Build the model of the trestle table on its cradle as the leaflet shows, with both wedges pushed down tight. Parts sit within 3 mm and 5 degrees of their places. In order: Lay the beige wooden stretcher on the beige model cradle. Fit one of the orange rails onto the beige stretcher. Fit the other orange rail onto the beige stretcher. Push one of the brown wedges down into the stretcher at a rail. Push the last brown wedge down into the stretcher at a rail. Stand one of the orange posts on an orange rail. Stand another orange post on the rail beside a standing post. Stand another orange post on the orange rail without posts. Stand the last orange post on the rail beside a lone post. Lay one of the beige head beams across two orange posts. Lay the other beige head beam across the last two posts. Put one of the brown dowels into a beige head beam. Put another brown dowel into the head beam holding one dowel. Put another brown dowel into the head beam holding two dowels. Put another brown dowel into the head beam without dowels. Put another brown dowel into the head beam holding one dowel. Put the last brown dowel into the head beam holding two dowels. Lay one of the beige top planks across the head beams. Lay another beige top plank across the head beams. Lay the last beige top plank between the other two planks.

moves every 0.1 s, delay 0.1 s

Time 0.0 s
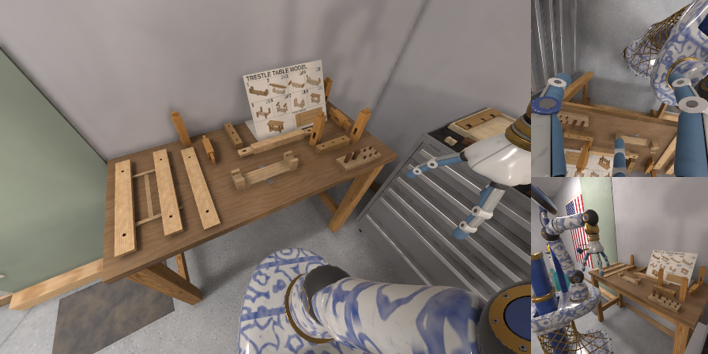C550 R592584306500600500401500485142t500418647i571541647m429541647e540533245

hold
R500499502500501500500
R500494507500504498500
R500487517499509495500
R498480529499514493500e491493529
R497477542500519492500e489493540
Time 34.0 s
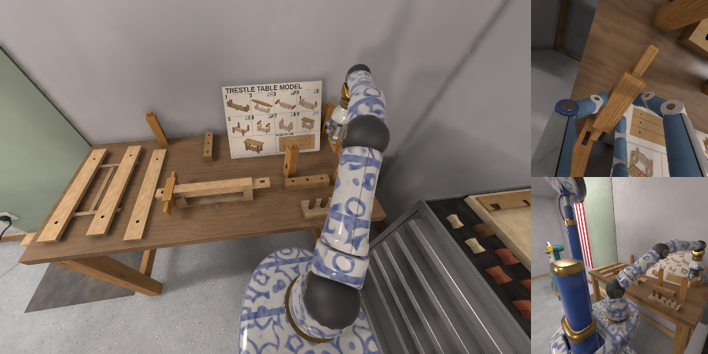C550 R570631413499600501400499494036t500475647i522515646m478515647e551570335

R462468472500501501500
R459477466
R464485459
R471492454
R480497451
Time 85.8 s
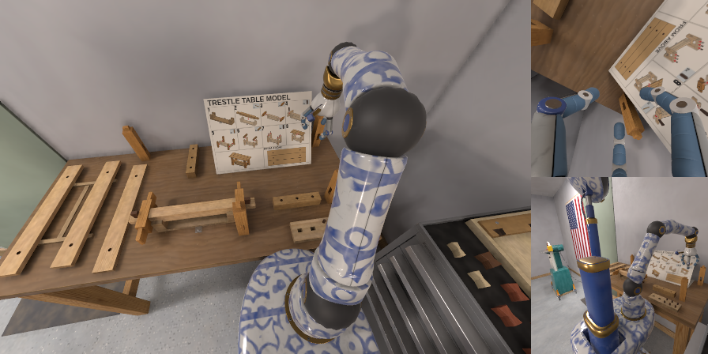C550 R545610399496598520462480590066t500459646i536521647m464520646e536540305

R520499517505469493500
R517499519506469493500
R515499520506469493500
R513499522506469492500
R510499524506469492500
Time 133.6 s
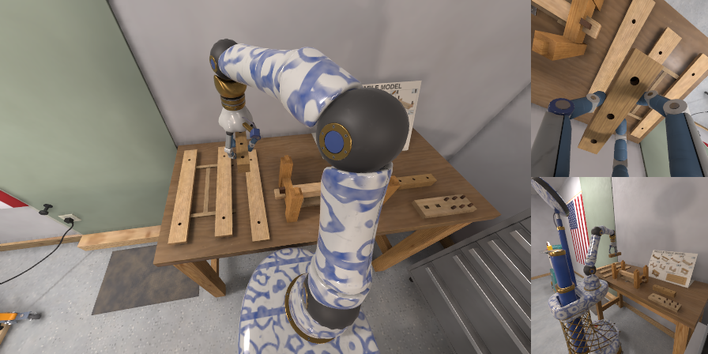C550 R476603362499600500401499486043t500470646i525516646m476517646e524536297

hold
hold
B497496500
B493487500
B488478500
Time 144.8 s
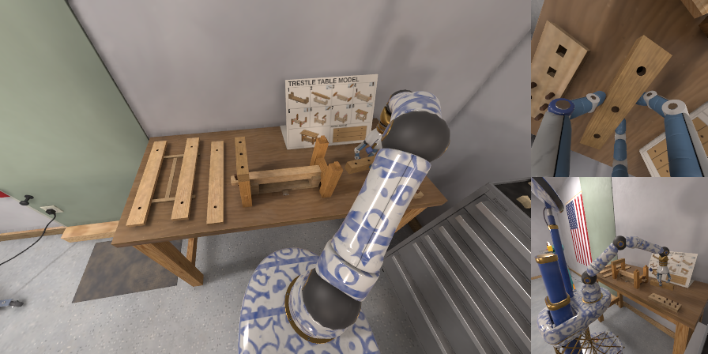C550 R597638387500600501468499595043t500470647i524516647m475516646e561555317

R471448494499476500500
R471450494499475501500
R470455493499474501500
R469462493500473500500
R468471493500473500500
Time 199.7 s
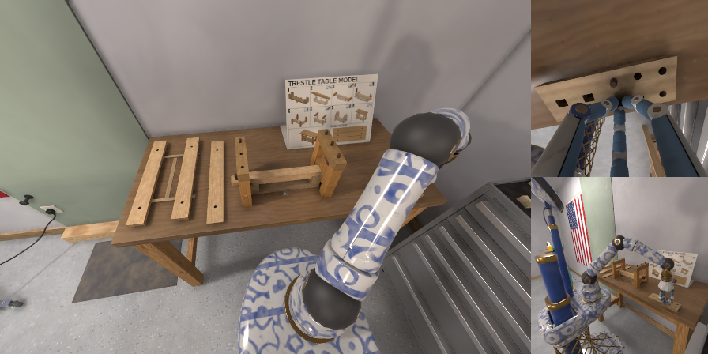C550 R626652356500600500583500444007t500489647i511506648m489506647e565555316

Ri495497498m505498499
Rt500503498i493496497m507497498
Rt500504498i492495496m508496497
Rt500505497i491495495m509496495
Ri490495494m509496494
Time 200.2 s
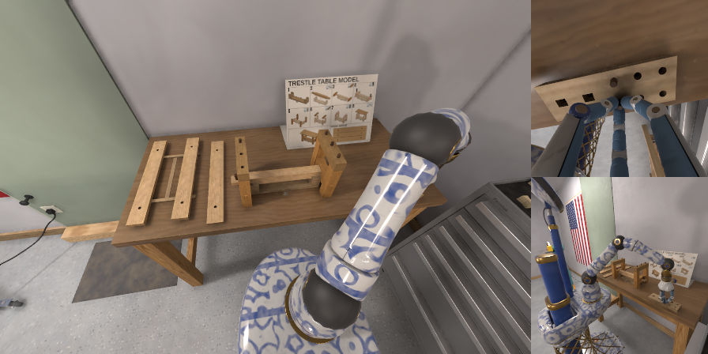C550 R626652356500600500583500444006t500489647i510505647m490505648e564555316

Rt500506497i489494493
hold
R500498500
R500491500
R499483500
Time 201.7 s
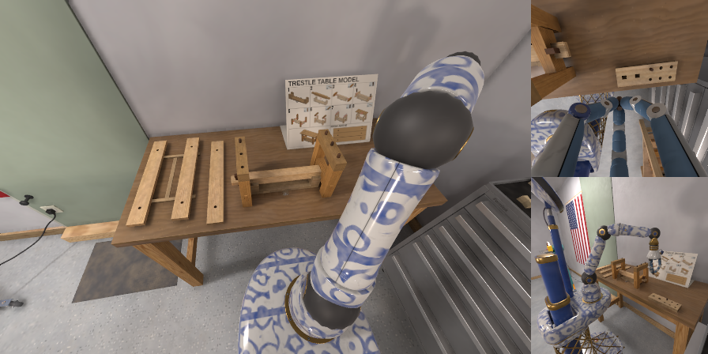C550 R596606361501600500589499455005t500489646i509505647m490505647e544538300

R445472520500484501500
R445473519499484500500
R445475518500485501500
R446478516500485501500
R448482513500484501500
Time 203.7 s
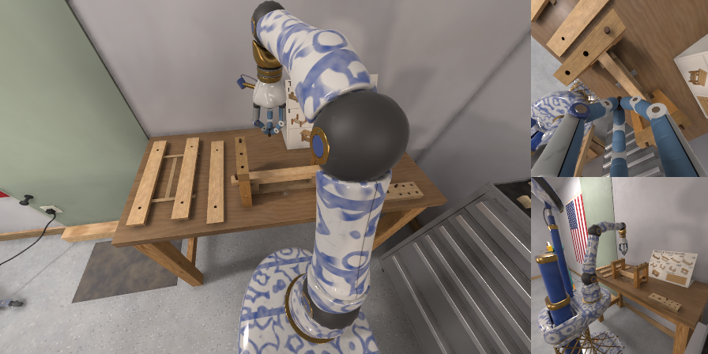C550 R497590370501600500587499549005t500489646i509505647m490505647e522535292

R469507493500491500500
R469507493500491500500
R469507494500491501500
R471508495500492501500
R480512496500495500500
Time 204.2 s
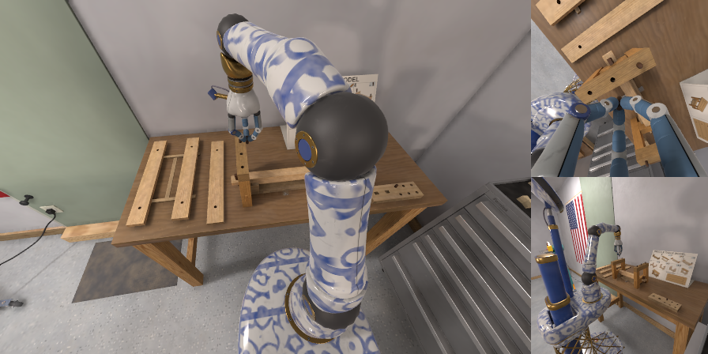C550 R480595366501600501578499563005t500489646i509505647m490505647e517536294

R490514498500497500500
R497509499
hold
hold
hold
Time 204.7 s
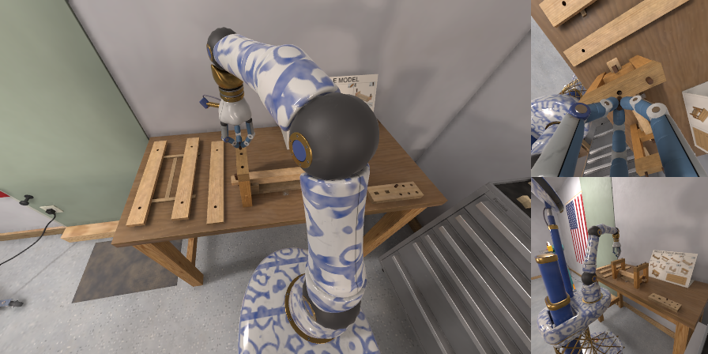C550 R476599365501600501575499566005t500489646i509505647m490505647e516536294

R500501501
R500503500
R501504500
R501505500
R501505500
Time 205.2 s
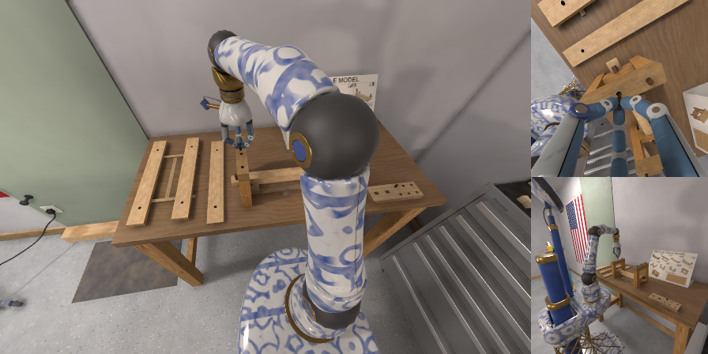C550 R476601365501600501575499566005t500489646i509505647m490505647e516536294

R500505500
R500505500
R500505500
R500504500
R500504500
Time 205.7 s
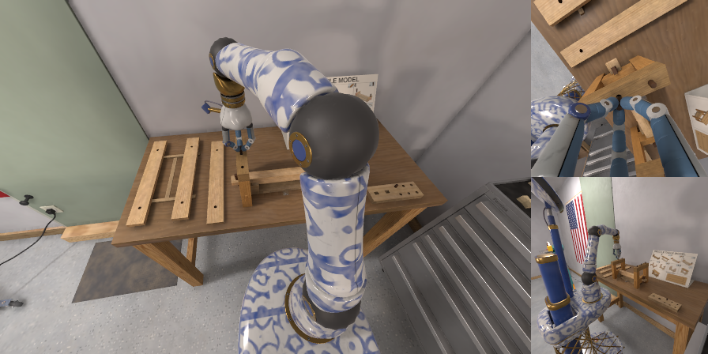C550 R476604365501600501575499566005t500489646i509505647m490505647e516536294

R500504500
R500504500
R500505500
R500506500
R500505500
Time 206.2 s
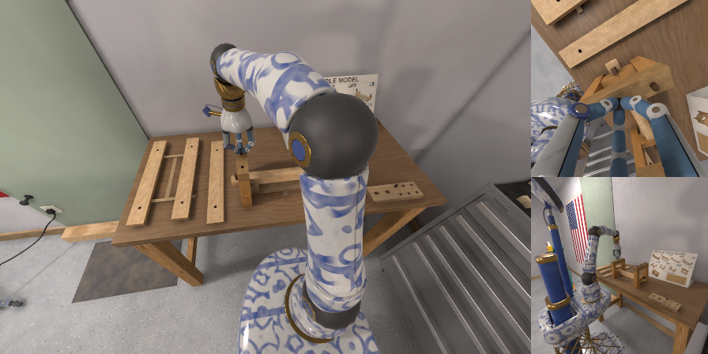C550 R476606365501600500575499566005t500489646i509505647m490505647e516536295

R500504500
R500503500
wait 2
Rt500501500i499500500m501500500
Rt500501500i499500500
Rt500499500i500500499m499500500
Ri500500499m499500499
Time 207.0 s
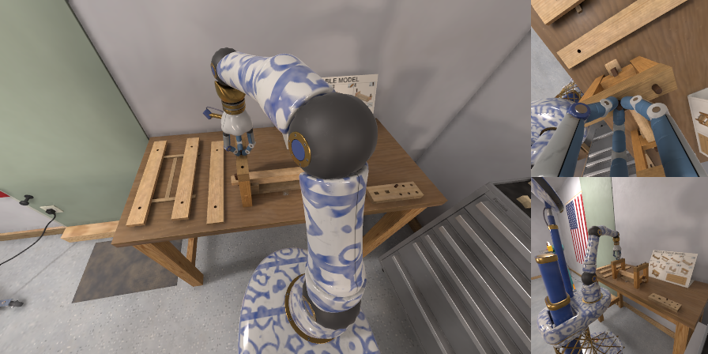C550 R476608365501600501575499566007t500489647i510506647m489505647e515536295

Rt500498499i501501499m499501499
Rt500497500i502501500m498501500
Rt500494500i505503500m496503500
R500498500t500494500i506503500m495504500
R502489501t500494500
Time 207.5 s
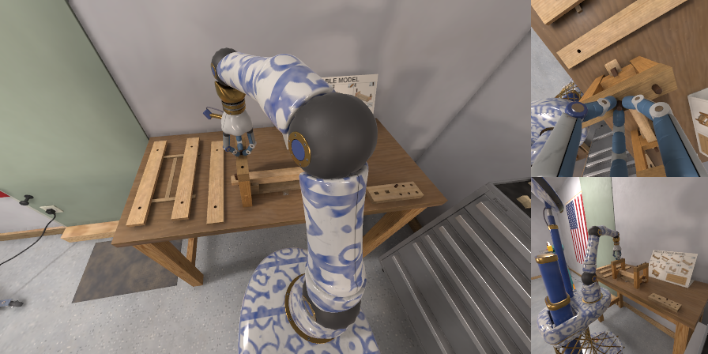C550 R476608365501600501575499566013t500485647i512507646m487506647e515536295

R506479502t500498500
R520473505500501500500
R536472509500503500500
R550478511500508500500
R559486512500514500500
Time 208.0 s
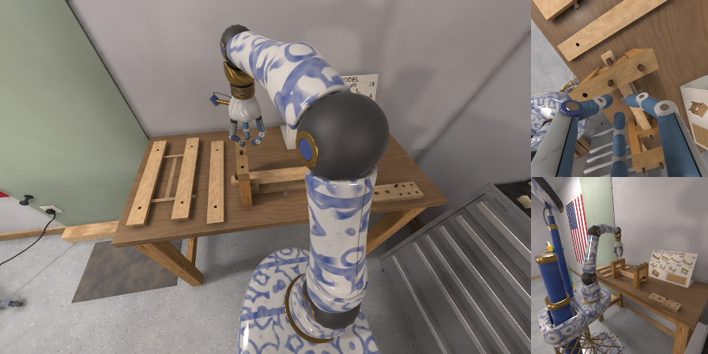C550 R485597368500600501577499564023t500481647i517509646m483510647e518535293

R563494513500517500500
R563498513500518500500
R563500512500519499500
R563501511500520499500
R564504508500520500500
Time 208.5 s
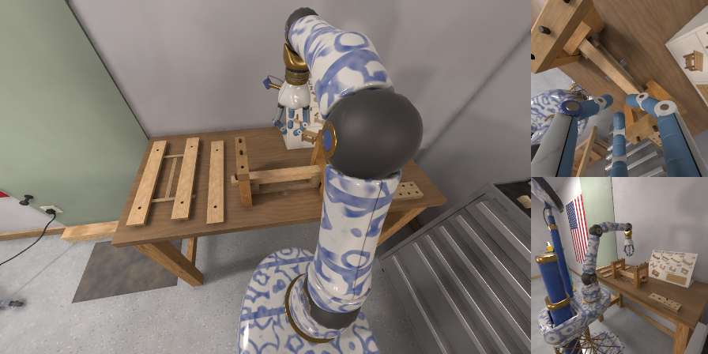C550 R519593375500600501593500537023t500481647i517509646m483510647e526535294

R564506504500519500500
R563508499500519499500
R562511496500519499500
R562514493500519499500
R561516489500519499500
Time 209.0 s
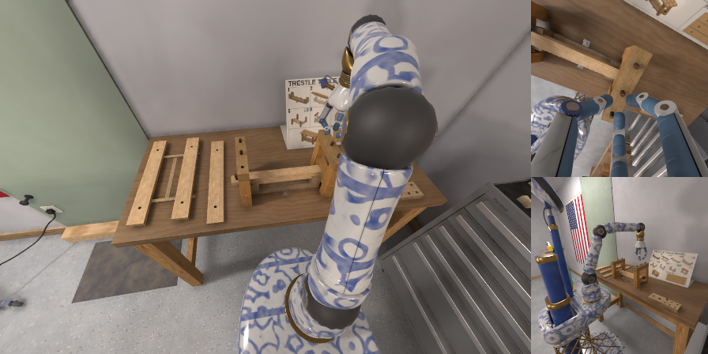C550 R554597377499600500600501500023t500481647i517509646m483510647e533537298

R560518485500518500500
R559520483500517500500
R558521482500517499500e520505506
R556521482500517499500
R553523484500516499500
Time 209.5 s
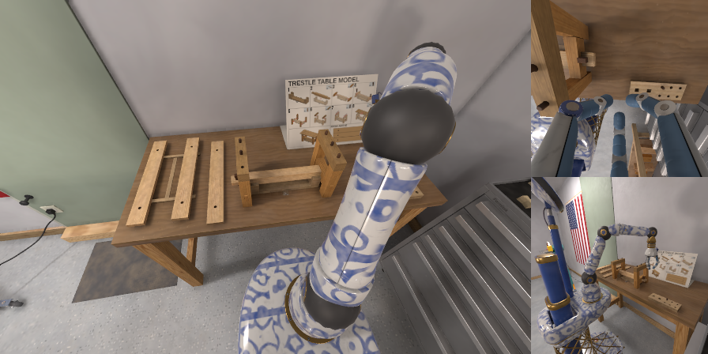C550 R588608369499600500594501465023t500481647i517509646m483510647e542539302

R548526487500513499500
R539529492500509499500
R531530496500506499500
R523530500500503499500
R518528502
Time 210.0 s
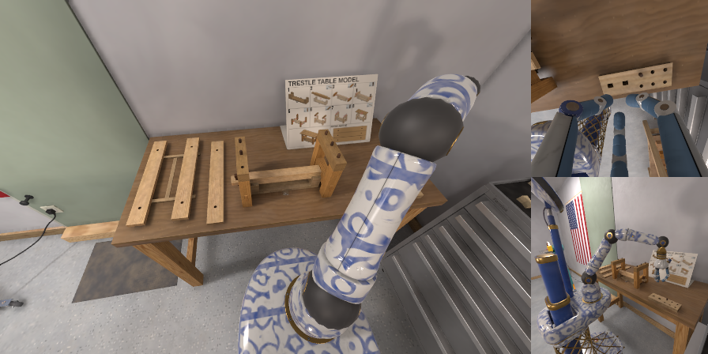C550 R612623363499600500584501445023t500481647i517509646m483510647e553546309

R515527503
R514527504
R514527504
R513527503501501500500
R511524502
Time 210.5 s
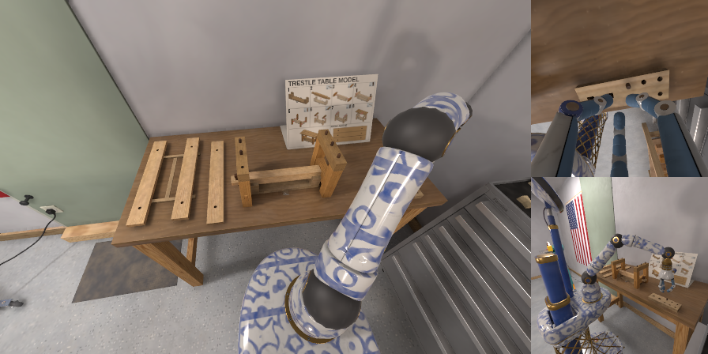C550 R621639364499600499583500445023t500481647i517509646m483510647e561554316

R509518502
R505510502
hold
hold
hold
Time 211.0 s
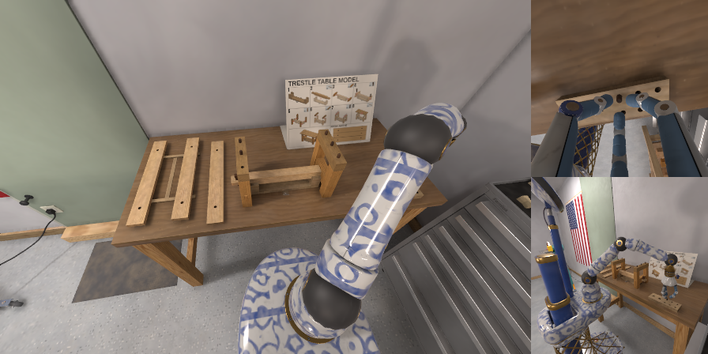C550 R625647365499600500583501444023t500481647i517509646m483510647e565558319

R500505500
R500510499
R499511499
R499508500
R500504500500499499500
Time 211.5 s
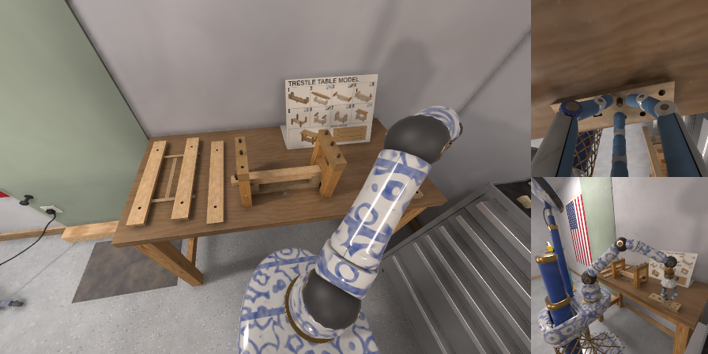C550 R625651365499600500583501444023t500481647i517509646m483510647e565559319

hold
hold
R500500500
Rt500510500i493497501m507496501
hold
Ri493496500m508496500
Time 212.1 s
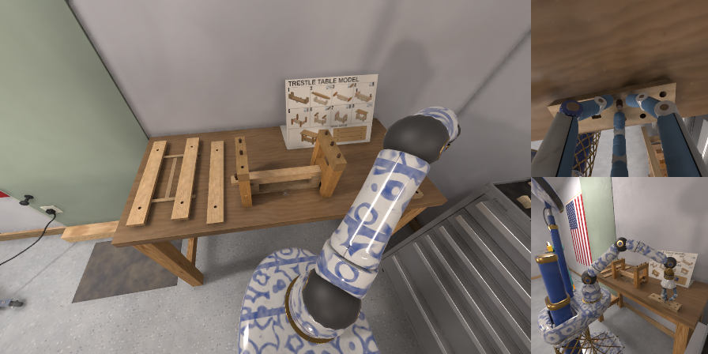C550 R625652365500600500583500445020t500483647i516509647m484509647e565559319

Rt500502500
Rt500501500i496498499
Ri494497498m504498498
Rt500503499i492496497m506497496
Rt500504498i491495495m508496495
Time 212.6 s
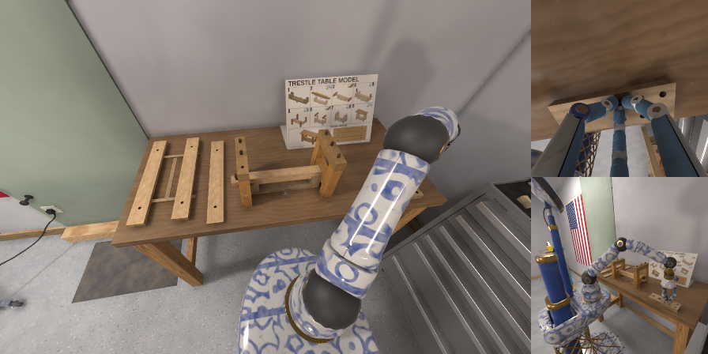C550 R625652365500600500583500445007t500489647i510506648m490506648e565559319

Ri490495494m509496494
Rt500505497m510497494
Rt500506496i490495493m511497494
hold
hold
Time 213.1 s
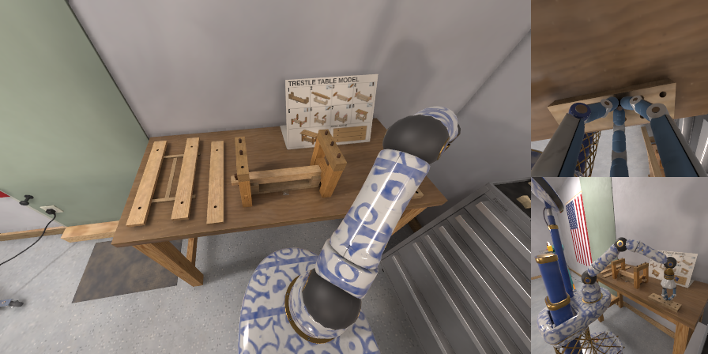C550 R625652365500600500583500445005t500490646i509505647m490505646e565559319

R500491500
R499482502
R494474510
R489468521
R482461528500499500500
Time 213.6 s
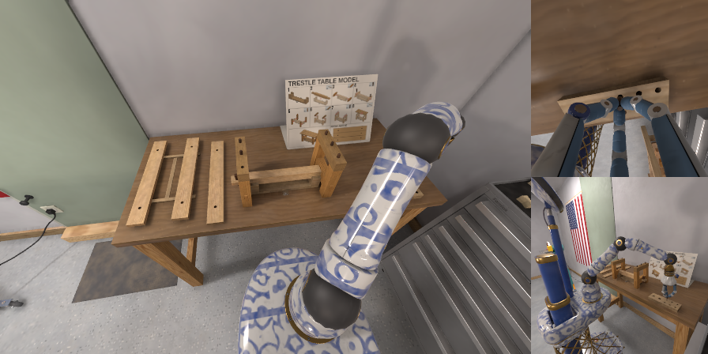C550 R624645367500600500583500445005t500490646i510505646m491505646e563557319

R475456530500498500500
R464456523500494501500
R455459512499490501500
R448463502500487500500
R444467496500485500500
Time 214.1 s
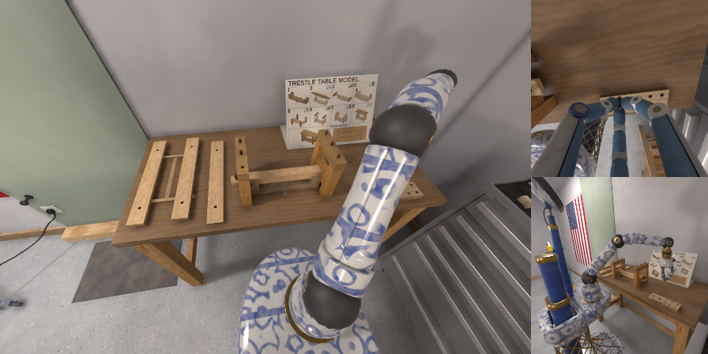C550 R607622379500600500588500453005t500490646i510505646m491505646e554553318

R443468493499484501500
R443469492499484501500
R443470492499484501500
R442471492499484501500
R441474492499483501500
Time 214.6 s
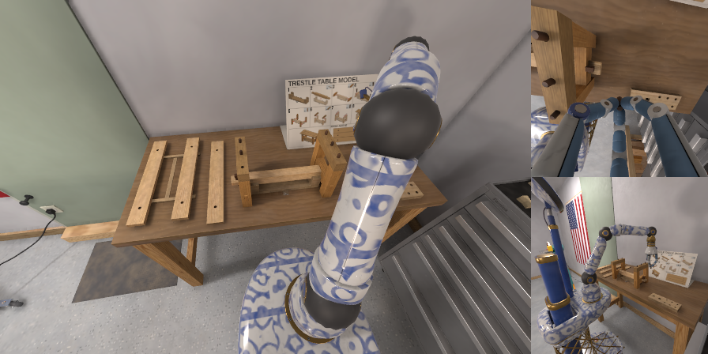C550 R576604376501600500598500481005t500490646i510505646m491505646e539539304

R440476492499483501500
R439478491499483501500
R438481491500483501500
R438484490500483500500
R437486490499482501500
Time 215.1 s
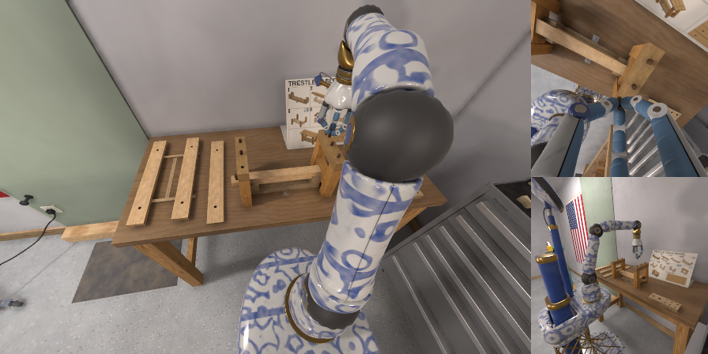C550 R543591371501600501599499513005t500490646i510505646m491505646e530534291

R436490490499482501500
R436492490500482501500
R436493489499482501500
R437494489499483501500
R439498488500484501500
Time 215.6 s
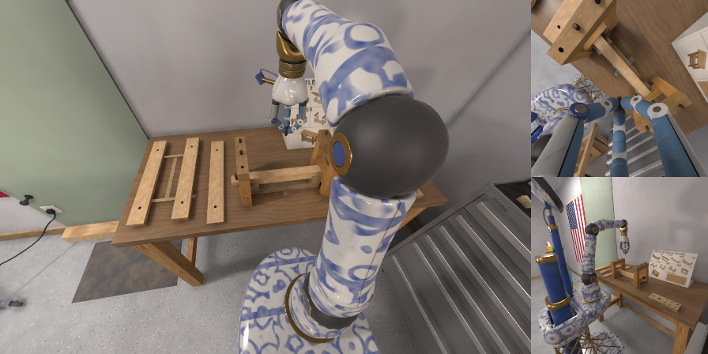C550 R507585365501600500589499546005t500490646i510505646m491505646e525533286

R444501486500485501500
R457510483500489500500
R471519481500494500500
R483523480500497501500
R490524482
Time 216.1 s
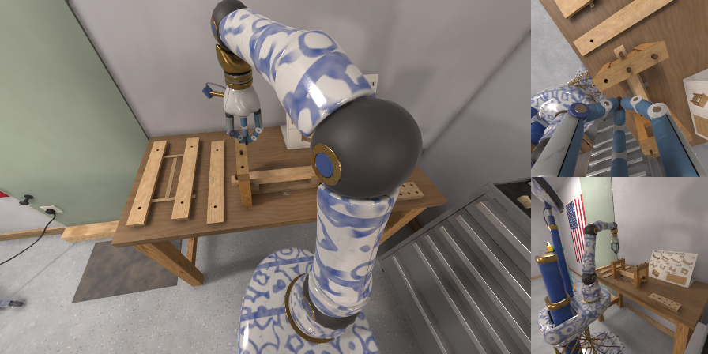C550 R481589356501600500576499565005t500490646i510505646m491505646e520533285

R495522489
R498518495
R500510498
hold
hold
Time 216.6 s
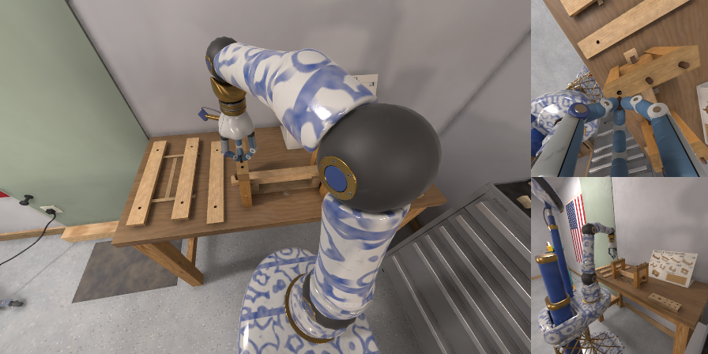C550 R478599351501600500575499566005t500490646i510505646m491505646e521532282

hold
R500500501
R500502501
R500505500
R501506500
R500505500
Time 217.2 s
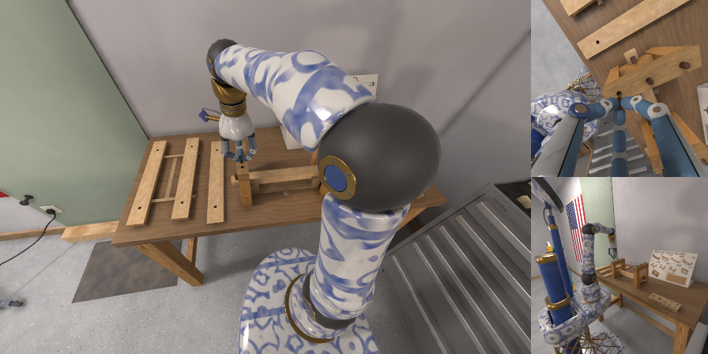C550 R478600351500600500575500566005t500490646i510505646m491505646e521532282

R500505500
R500505500
R500505500
R500505500
R500504500
